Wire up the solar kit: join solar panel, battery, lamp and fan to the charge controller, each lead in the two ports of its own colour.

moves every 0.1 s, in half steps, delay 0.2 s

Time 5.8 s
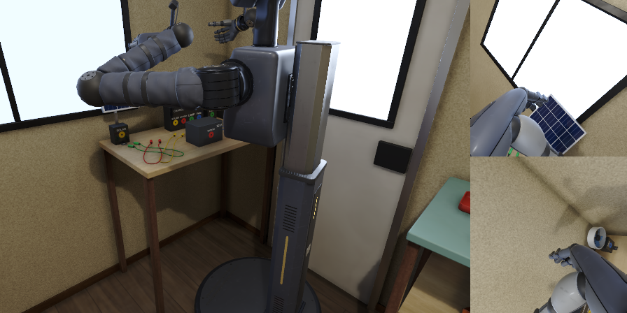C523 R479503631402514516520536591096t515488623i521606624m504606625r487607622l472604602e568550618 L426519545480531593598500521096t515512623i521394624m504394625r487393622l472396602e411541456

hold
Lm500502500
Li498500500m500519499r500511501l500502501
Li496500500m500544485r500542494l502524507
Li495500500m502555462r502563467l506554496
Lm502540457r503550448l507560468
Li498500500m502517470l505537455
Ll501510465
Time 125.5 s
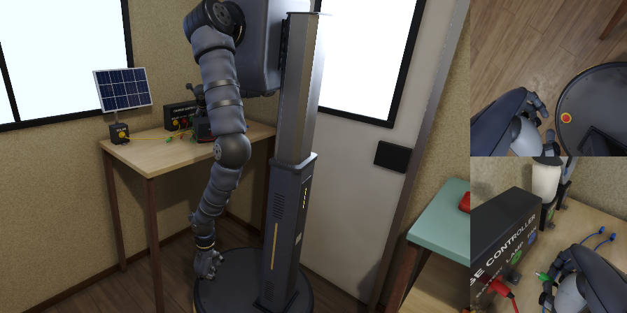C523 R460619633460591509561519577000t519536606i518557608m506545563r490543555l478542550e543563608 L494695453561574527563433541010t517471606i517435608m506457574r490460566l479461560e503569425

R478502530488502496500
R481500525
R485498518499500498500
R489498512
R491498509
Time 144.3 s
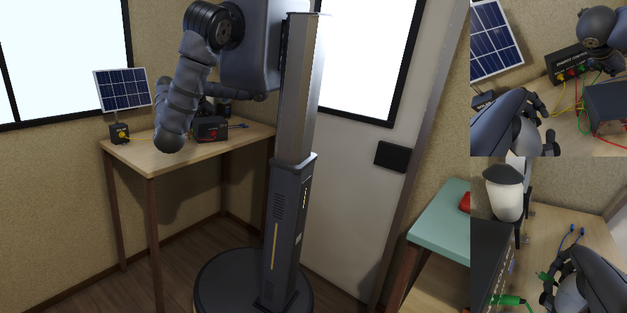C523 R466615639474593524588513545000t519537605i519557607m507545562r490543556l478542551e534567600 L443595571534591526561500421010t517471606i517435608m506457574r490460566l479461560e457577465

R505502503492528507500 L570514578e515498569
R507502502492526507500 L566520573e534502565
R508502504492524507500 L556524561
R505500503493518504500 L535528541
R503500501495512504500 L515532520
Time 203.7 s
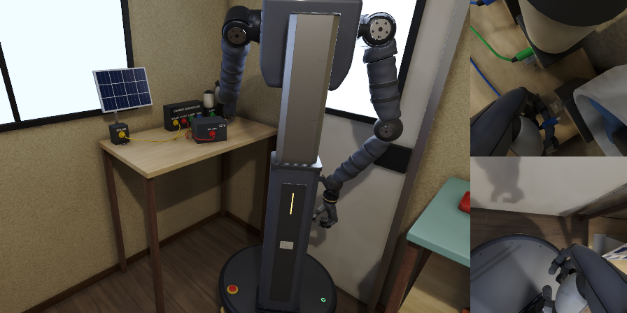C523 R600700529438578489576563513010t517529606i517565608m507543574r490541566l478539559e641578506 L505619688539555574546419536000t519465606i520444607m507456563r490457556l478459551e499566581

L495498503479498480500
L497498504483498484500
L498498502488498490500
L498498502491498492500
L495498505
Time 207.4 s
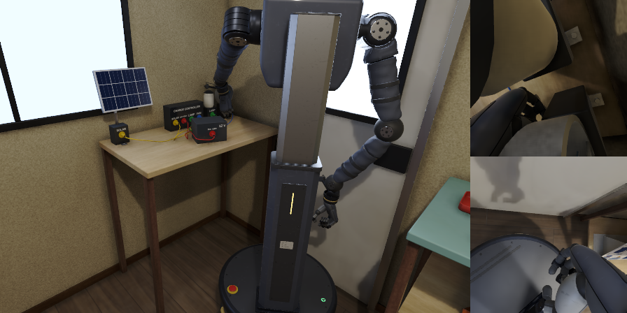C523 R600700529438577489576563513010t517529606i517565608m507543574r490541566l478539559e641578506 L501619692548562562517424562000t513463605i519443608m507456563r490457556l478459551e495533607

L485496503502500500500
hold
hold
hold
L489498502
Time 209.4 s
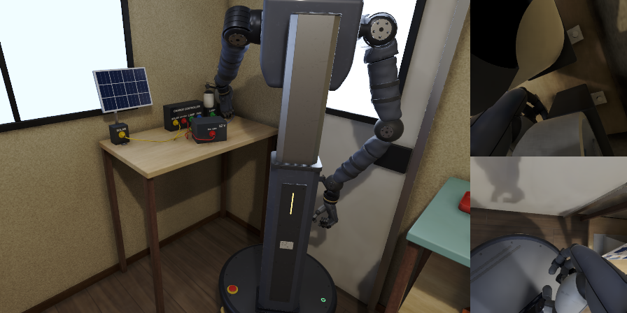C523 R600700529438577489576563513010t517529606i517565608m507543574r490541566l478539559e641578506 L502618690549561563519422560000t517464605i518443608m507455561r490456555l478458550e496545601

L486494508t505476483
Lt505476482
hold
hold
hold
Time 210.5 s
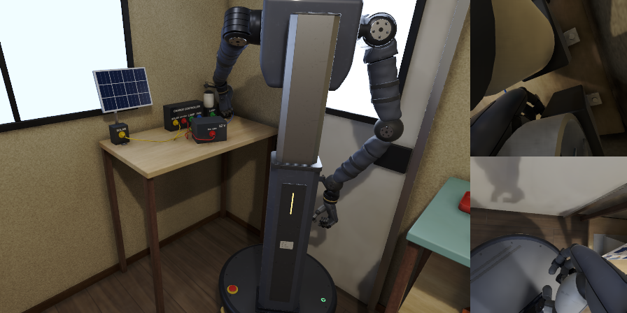C523 R600700529438577489576563513010t517529606i517565608m507543574r490541566l478539559e641578506 L501618692549561562517423562000t515463605i519443608m506455562r490457556l478458551e495532608

L501500486e501586449
L508502481e499556461
L514502478505500505500i506524482e502560456
L523502474510504512500t504480486i504520486m500500499r500500499
L526504472515506519500t504483489i504517489m500500498r500499498l500500499
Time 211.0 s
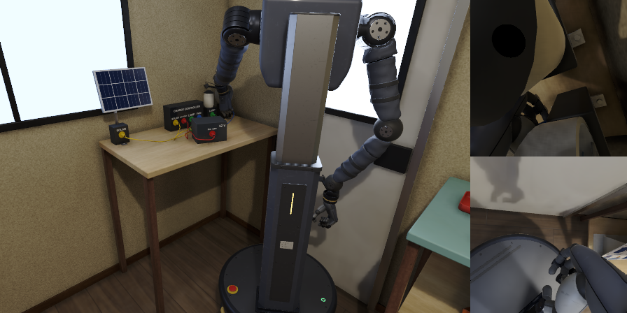C523 R600700529438578488577563513010t517529606i517565608m507543574r490541566l478539559e641578506 L501618690548561563517423562000t517463605i519443608m506455562r490457556l478458551e495547599

L525502478520506524500t503487492i503513492
L522502482521506526500t502489493i502512493m500499500r500500499
L522500482521508526500m500500501r500500501
L520500481522508524500
L520500481522506524500
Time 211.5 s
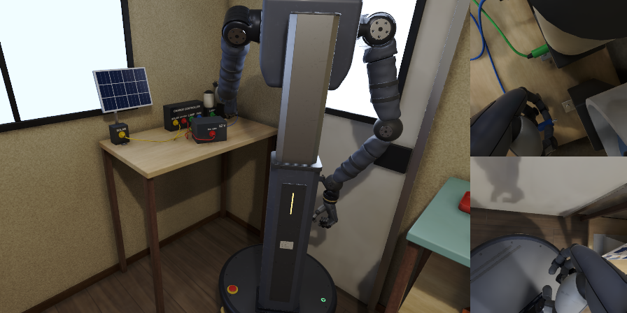C523 R600700529438578489576563513010t517529606i517565608m507543574r490541566l478539559e641577506 L507618684539560570536420548001t517464605i523443608m506454561r490456554l478458550e498563584

L520500481520506524500
L519500485518506522500t505488492m500500501r500501500l500500501
L514502488513504517500
L510502490510502512500
L505500495507502507500
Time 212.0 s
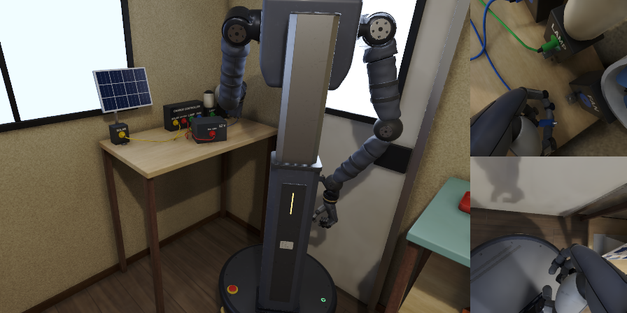C523 R600700529438578489576563513010t517529606i517565608m507543574r490541566l478539559e641577506 L512618680532554578556423531000t516464605i526445607m506454562r490457555l478458550e499572572

hold
hold
Lt506487492i495511494
hold
hold
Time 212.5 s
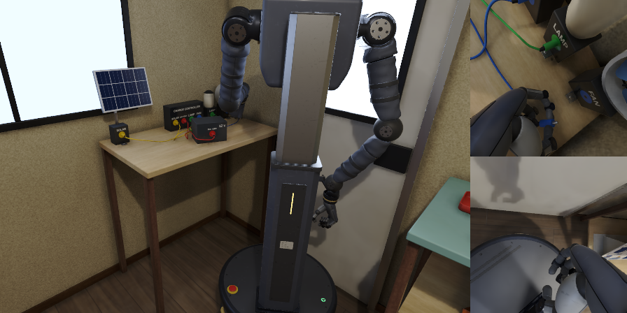C523 R600700529438578489576563513010t517529606i517565608m507543574r490541566l478539559e641577506 L513618679530552580559424527000t516464605i526445607m506454562r490457556l477458550e500573569

Li502510495
hold
L498500498500500502500
L499502496497504507500t500487493i499512493
L498504491492508513500
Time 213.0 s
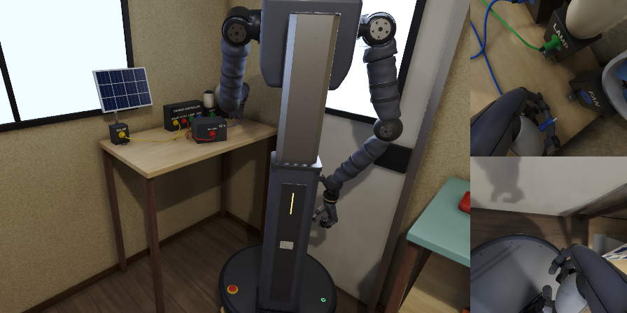C523 R600700529438578489576563513010t517529606i517565608m507543574r490541566l478539559e641577506 L513618679530552580559424527001t521465605i522443609m506454562r490457556l477458550e500573569

L496506489488512518500
L496506487486514522500
L497504483485516526500e488494512
L495504481483516527500
L494504480483518527500
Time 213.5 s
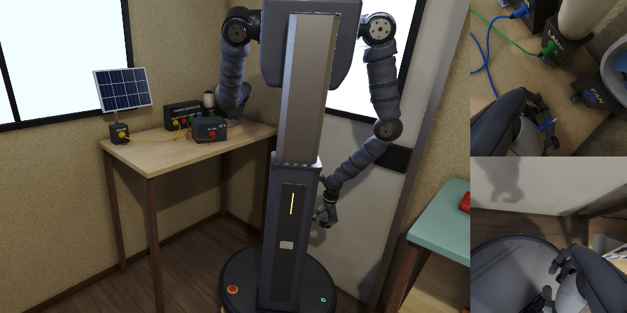C523 R600700529438578489576563513010t517529606i517565608m507543574r490541566l478539559e641577506 L512620676528564572572437528001t520465605i521443609m506454562r490457556l477458550e499572571

L495504481483518527500
L495504481483518527500
L495504483482516529500
L497506483482516529500
L497508483483518527500
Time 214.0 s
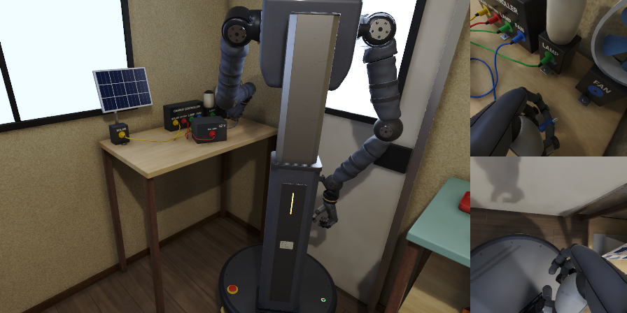C523 R600700529438578489576563513010t517529606i517565608m507543574r490541566l478539559e641578506 L510621670521579558588459523001t520465605i521443609m506454562r490457556l477458550e497571573

L497512485483518527500
L496514489483516527500
L499516494485516526500
L500516498486514522500
L502518500491510517500
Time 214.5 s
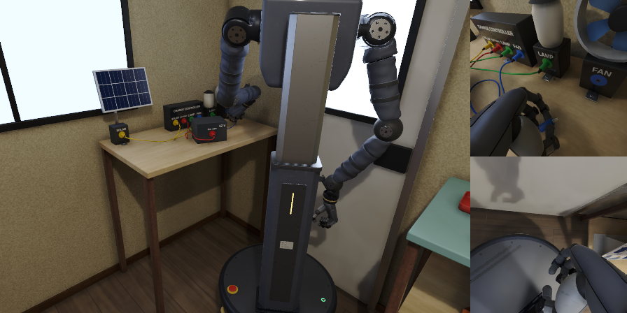C523 R600700529438578489576563513010t517529606i517565608m507543574r490541566l478539559e641578506 L508625666505591540599489512001t520465605i521443609m506454562r490457556l477458550e498569576

L500520500494506509500
L500512500497502504500
hold
L500500498
hold
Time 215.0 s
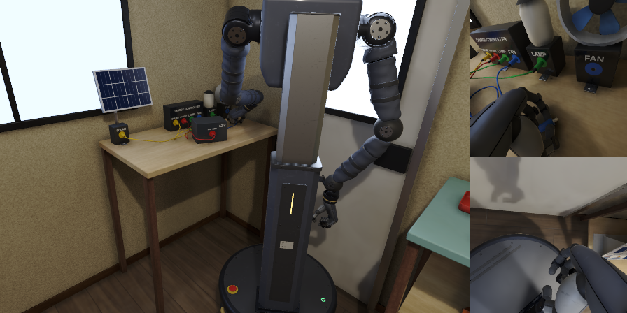C523 R600700529438578489576563513010t517529606i517565608m507543574r490541566l478539559e641578506 L508629665498594534600500505001t520465605i521443609m506454562r490457556l477458550e501568579

hold
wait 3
Lt501491495i500508495
Lt500498499i500502499
Lt500501500i500499500
Lt500503500i500498500
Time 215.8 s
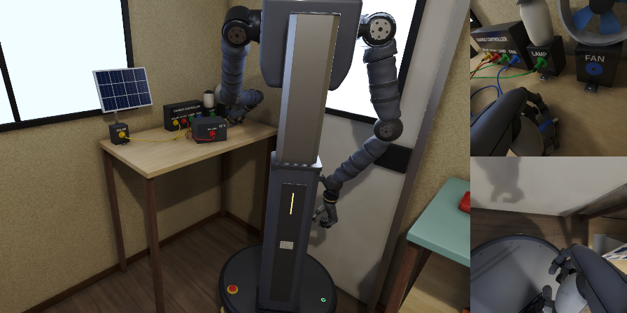C523 R600700529438578489576563513010t517529606i517565608m507543574r490541566l478539559e641578506 L508629665498594534600500506001t520465605i520443609m506454562r490457556l477458550e501568579

L500498500t500504500i500497500
L500496500t500505500i500494499m500500501r500501501l500501501
L501484494t499504500i499494499m500501505r500502504l501502504
L501472486t498502501i498496500m500501506l501503504
L500464467500494500500i498499500m500500506r500501507l501501503
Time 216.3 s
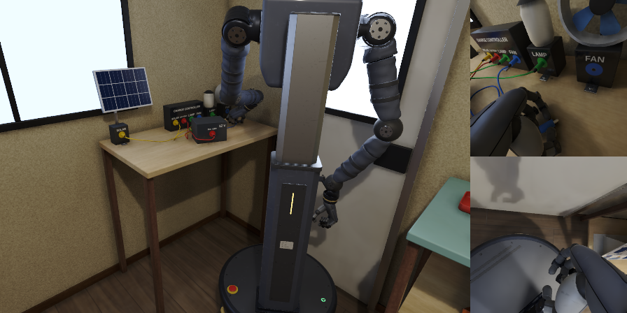C523 R600700529438578489576563513010t517529606i517565608m507543574r490541566l478539559e641578506 L508628665498594534600500506008t520469605i520439609m506454563r490457556l477458551e501568579

L497464451500490500500m500500506r500501505l500500502e475514473
L497472440500488500500m500501505r500501504l500500502
L495482438500488500500m500501504r500500502
L496488448500490502500r500500502l500500502
L497490463500492502500
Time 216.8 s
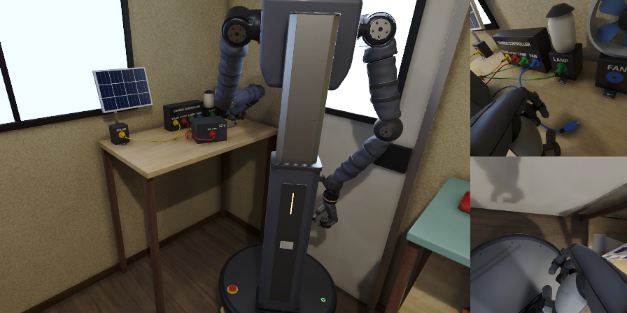C523 R600700529438578489576563513010t517529606i517565608m507543574r490541566l478539559e641577506 L508620654496594534599500512011t518471606i518435608m506456573r490460564l478460556e495571572

L499494482l501500502
L501498494500498500500
L500500500
Ll500500501
B501500500
Ll500501501 B509500500
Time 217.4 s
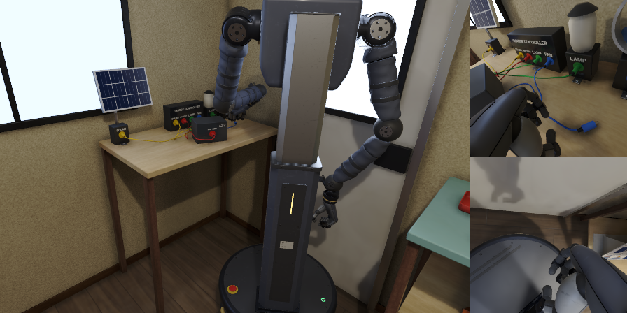C523 R600700529438578489576563513010t517529606i517565608m507543574r490541566l478539559e641577506 L508618647494594534599500517011t518471606i518435608m506456574r490460566l479460558e494574567

B523500500
B532500500
B530500500
B518500500
hold
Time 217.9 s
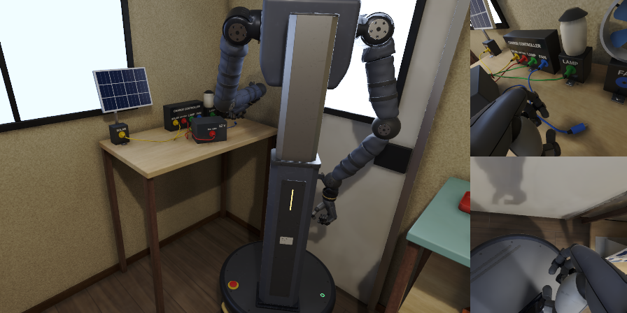C523 R601700534438578489577563513010t517529606i517565608m507543574r490541566l478539559e642577514 L508617652494594534599500517011t518471606i518435608m506456574r490460566l479461560e495574575

hold
hold
hold
hold
hold
